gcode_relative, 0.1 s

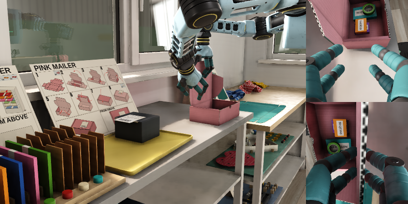R 492 -103 187, 0 0 -100, 100 -2 0, 0, tips 19 -5 131, 19 8 131, -19 8 130, -19 -6 130. L 436 78 144, 11 -71 -70, -98 3 -19, 42, tips 19 29 131, 19 -29 131, -19 -28 131, -19 28 131. Base. Camera -130 1206 344, 55 -81 -19, -83 -56 0

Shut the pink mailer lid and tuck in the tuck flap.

T2 G91 G1 X4.2 Y-0.7 Z-0.3 A0.0 B0.0 C0.0 S41.8
